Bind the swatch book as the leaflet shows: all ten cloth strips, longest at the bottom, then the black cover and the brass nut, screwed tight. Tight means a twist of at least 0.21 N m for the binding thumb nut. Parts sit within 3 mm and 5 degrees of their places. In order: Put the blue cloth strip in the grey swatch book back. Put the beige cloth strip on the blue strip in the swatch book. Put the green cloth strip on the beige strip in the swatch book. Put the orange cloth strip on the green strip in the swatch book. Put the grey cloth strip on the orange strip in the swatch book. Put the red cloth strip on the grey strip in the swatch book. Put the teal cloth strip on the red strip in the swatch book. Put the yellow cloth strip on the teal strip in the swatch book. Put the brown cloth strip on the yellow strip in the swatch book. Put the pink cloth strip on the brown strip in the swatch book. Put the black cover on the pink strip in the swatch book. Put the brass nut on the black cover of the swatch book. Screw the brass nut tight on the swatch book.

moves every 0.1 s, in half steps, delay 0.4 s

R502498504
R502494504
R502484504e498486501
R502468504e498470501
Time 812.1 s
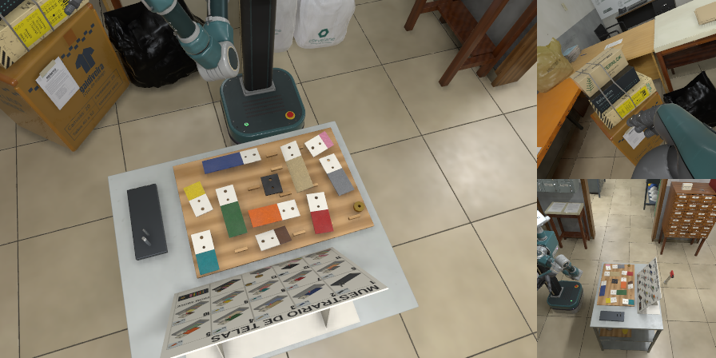C565 R392645433417550476481514597096t515488623i521606624m504606625r487607622l472604602e471693431

R502456504e500458500
R502446504e498450496
R501450502e497454497
R501458502e497462499
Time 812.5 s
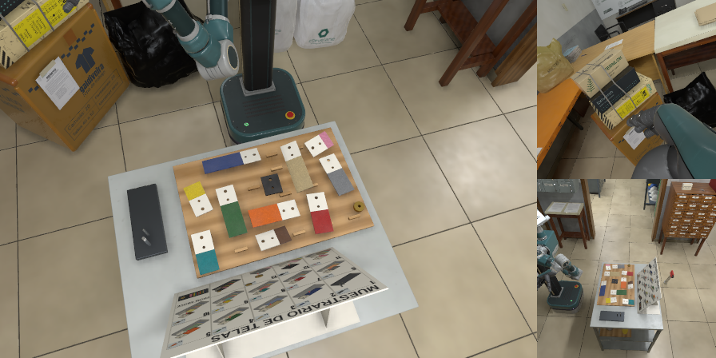C565 R391640433417550476481514597096t515488623i521606624m504606625r487607622l472604602e471689431

R502464504e501466502
R503460503e501464502
R503458503e498460501
R502458504e498460501
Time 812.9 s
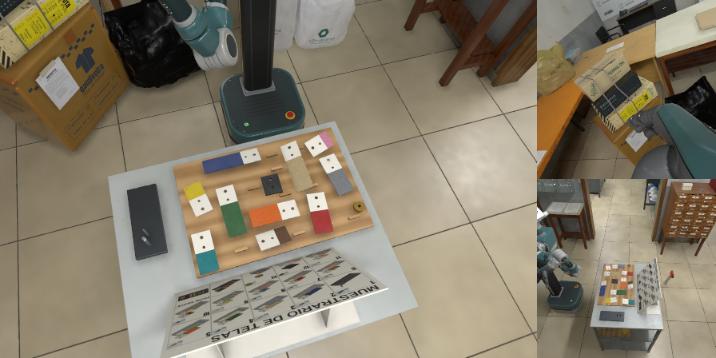C565 R391631433417551476481514597096t515488623i521606624m504606625r487607622l472604602e471679431

R502458504e498460501
R502462504e499464503
R502472504e500474504
R502486504
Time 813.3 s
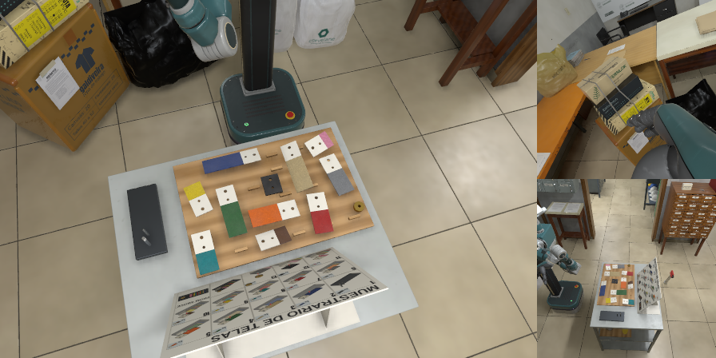C565 R392622433417551476481514597096t515488623i521606624m504606625r487607622l472604602e471670431

hold
hold
hold
hold
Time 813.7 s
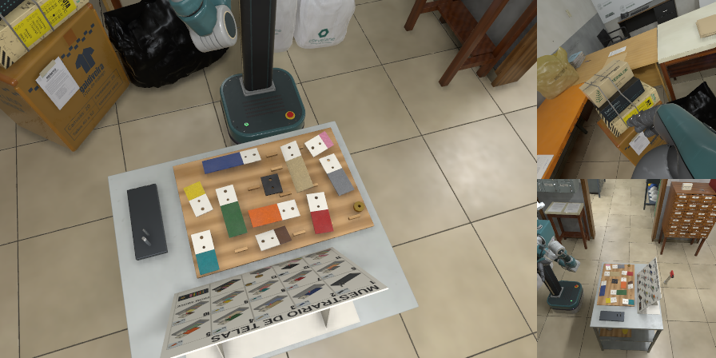C565 R392617433417550476481514597096t515488623i521606624m504606625r487607622l472604602e471665431

B502501501
B507502504
B515505510
B523508515
B531511520
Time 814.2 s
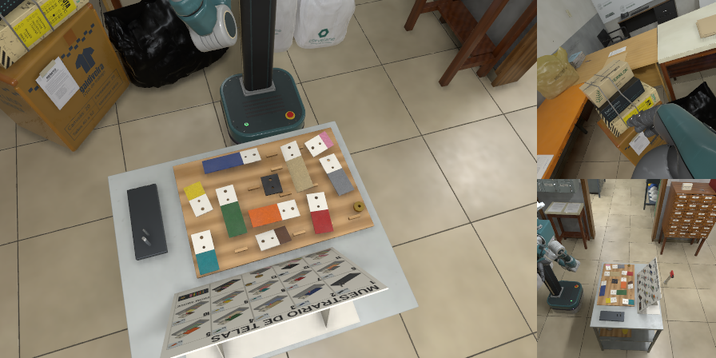C565 R392617433417550476481514597096t515488623i521606624m504606625r487607622l472604602e471665431

B537513524
B542515528
B546517530
B549518532
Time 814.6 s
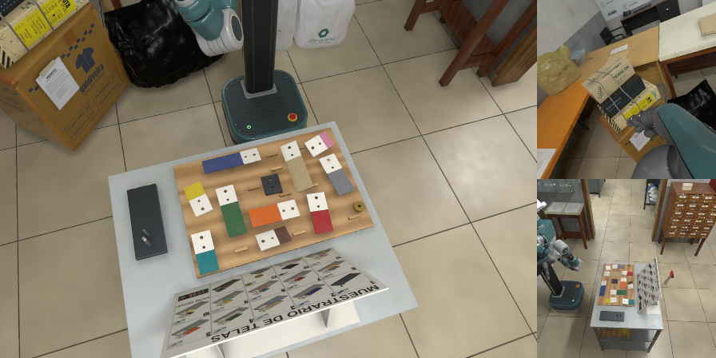C565 R399617423418550474477514596096t515488623i521606624m504606625r487607622l472604602e481665422

B550518533
B549518533
B548518531
B545517529
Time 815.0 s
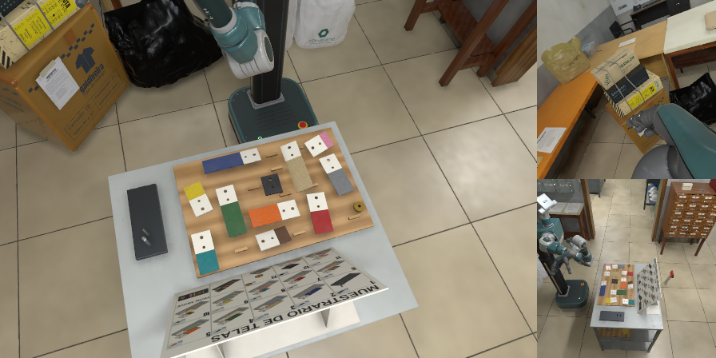C565 R421617398420551467469514594096t515488623i521606624m504606625r487607622l472604602e504665403

B541515527
B535512523
B529510519
B522507514
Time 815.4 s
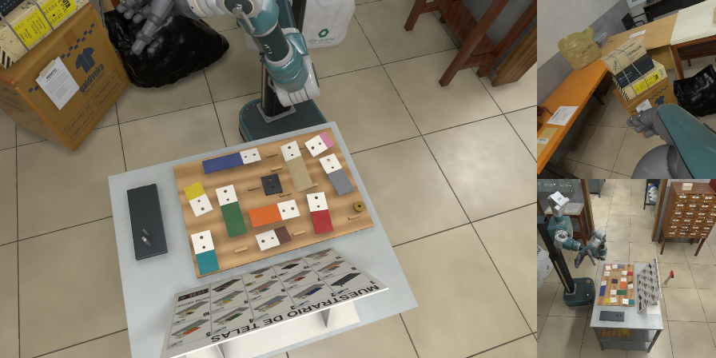C565 R449617372424550459460514591096t515488623i521606624m504606625r487607622l472604602e530665386

R500498504 B514505509
B506502504
hold
hold
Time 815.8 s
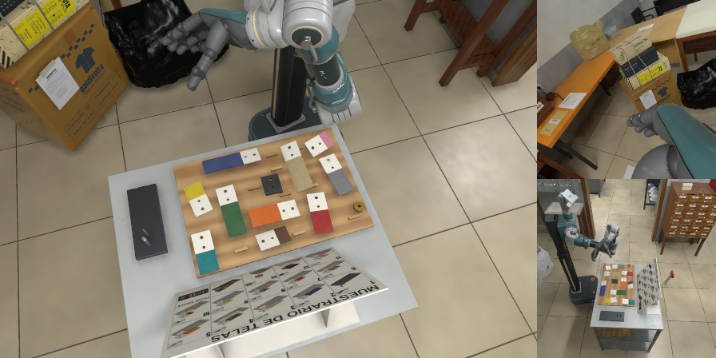C565 R469617356427550454454514588096t515488623i521606624m504606625r487607622l472604602e547665376

hold
hold
hold
hold
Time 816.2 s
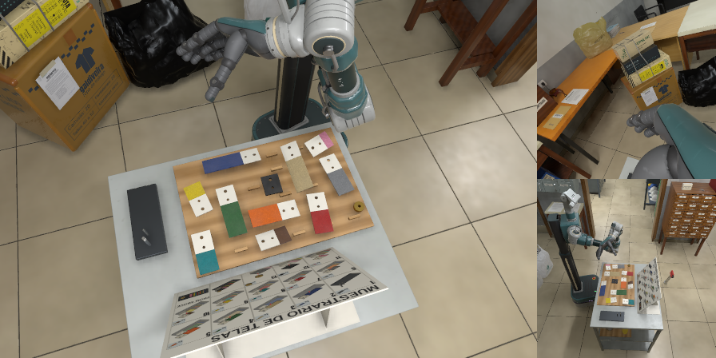C565 R472617354427550453453514587096t515488623i521606624m504606625r487607622l472604602e549664375

hold
hold
hold
R500494504501500502500
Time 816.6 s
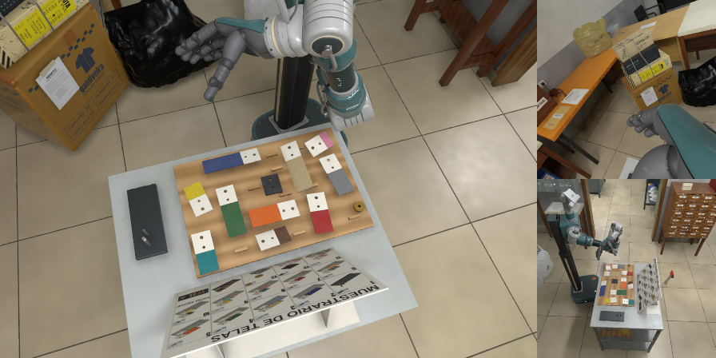C565 R472617353427550453453514587096t515488623i521606624m504606625r487607622l472604602e549665375

R497490503502502505500
R497486503502502510500e481510497
R495482504504504514500e474514496
R494478507507504515500e470514496
R495474504508504518500e465514496
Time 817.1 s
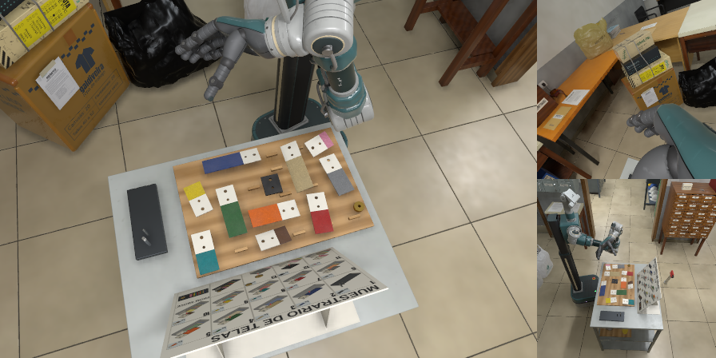C565 R472615354426549454454511588096t515488623i521606624m504606625r487607622l472604602e548665375

R497468503507506521500e461516496
R497464503511506524500e452516495
R499460503512506527500e446518498
R501458502514508531500e443520500
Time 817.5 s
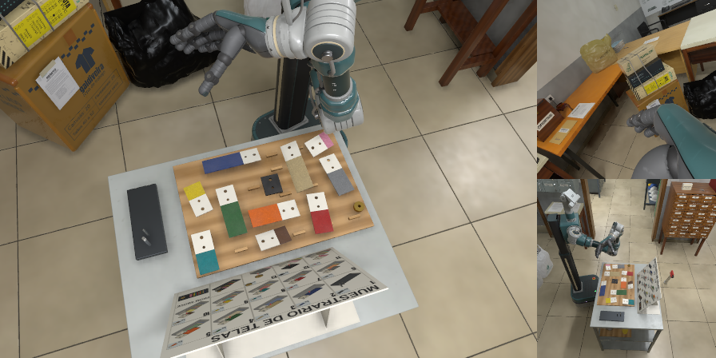C565 R470610354419542459456501590096t515488623i521606624m504606625r487607622l472604602e542668374

R507456501516510535500e437520502
R513456499519510537500e432520505
R517456494520512539500e426516505
R524456489522514543500e423514509
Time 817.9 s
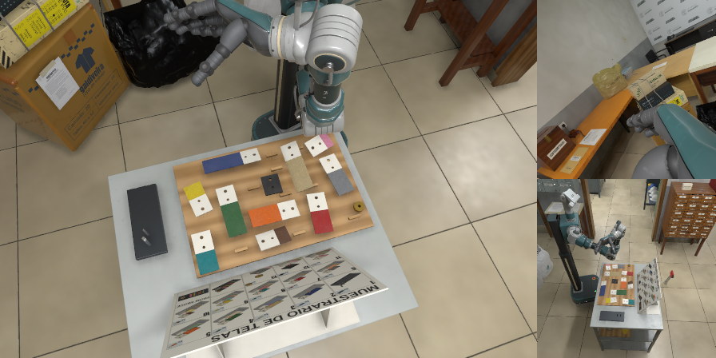C565 R470602354410529467461485591096t515488623i521606624m504606625r487607622l472604602e531671373

R531458486524516544500e416510514
R537464481528516547500e411506516
R544470476529518550500e409502522
R550478469530520552500e408496524
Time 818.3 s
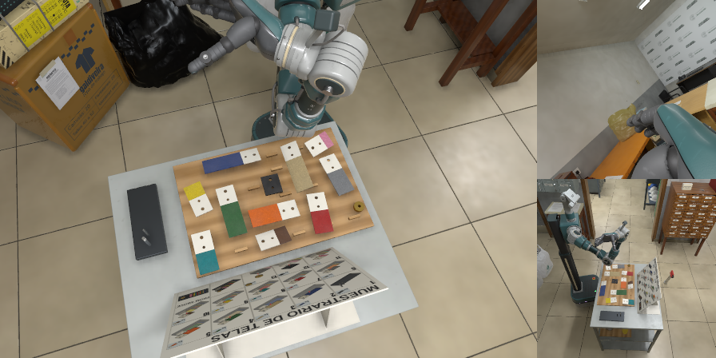C565 R474590352402502480481459589096t515488623i521606624m504606625r487607622l472604602e516675374

R553490463531522554500e405486528
R555502457534524555500e405480532
R556514453535528559500e406472536
R553528447534530561500e410464539
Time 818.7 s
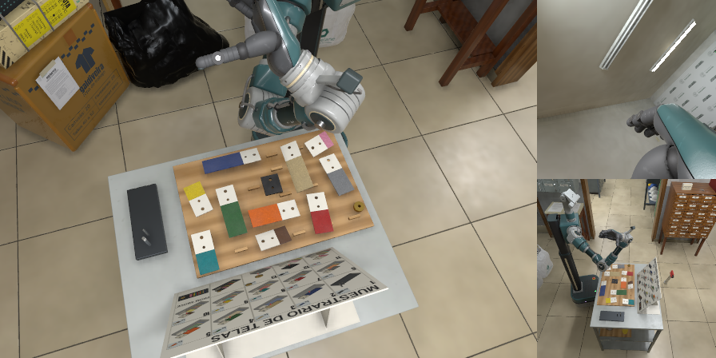C565 R483584347404473490509440580096t515488623i521606624m504606625r487607622l472604602e496675379

R550542445535532563500e413454541
R547556448533534564500e420444541
R546564457530538566500e426432540
R543564469522542563500e441428533
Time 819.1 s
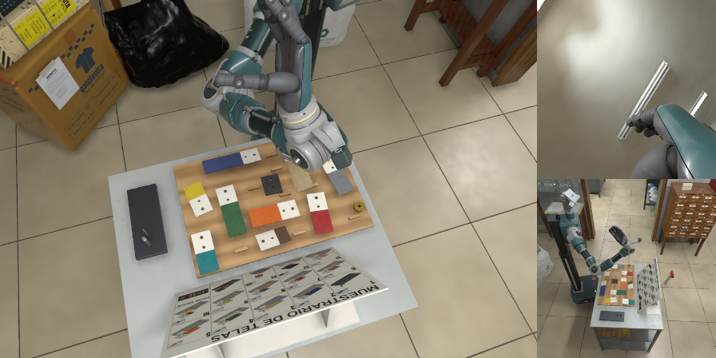C565 R496586336424436496552435556096t515488623i521606624m504606625r487607622l472604602e476669386

R536564482513544558500e454430530
R522568490508544556500e459432532
R511576500504544562500e461432535
R508584514494544579500
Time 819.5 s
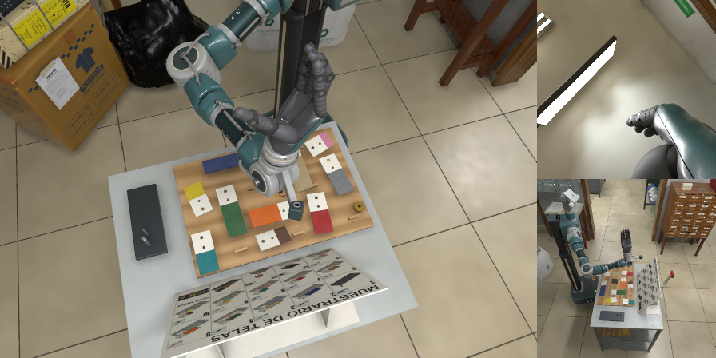C565 R507598325461408496590462522096t515488623i521606624m504606625r487607622l472604602e461655394

R512588532483538593500e462418552
R513578538476526597500e471428553
R507562534472518589500e479440547
R500544524469514582500e485452540
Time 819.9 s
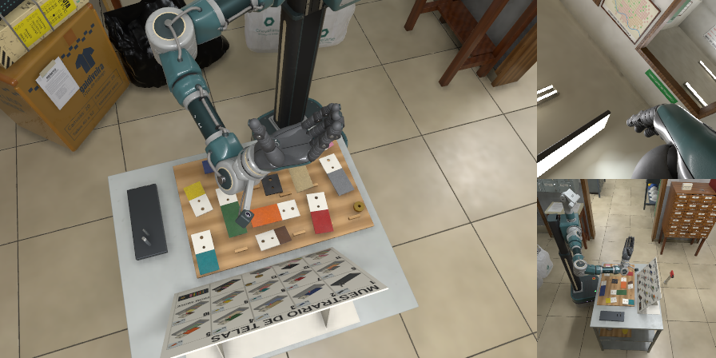C565 R513615325510401500599510488096t515488623i521606624m504606625r487607622l472604602e452638402

R492522510466514575500e490458535
R482506499463516569500e491468533
R474498492461516564500e492474532
R468500488460516562500e492478532
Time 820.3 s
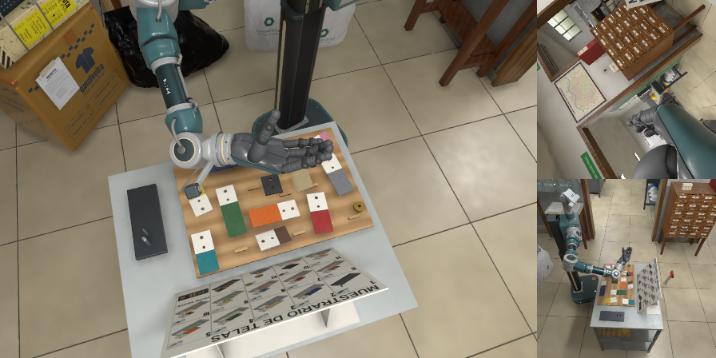C565 R516631332576436512563568462096t515488623i521606624m504606625r487607622l472604602e446624413

R464518492461516564500e492480532
R460536498463512563500e494480531
R459554506465506564500e494484531
R457564513468500565500e495486528
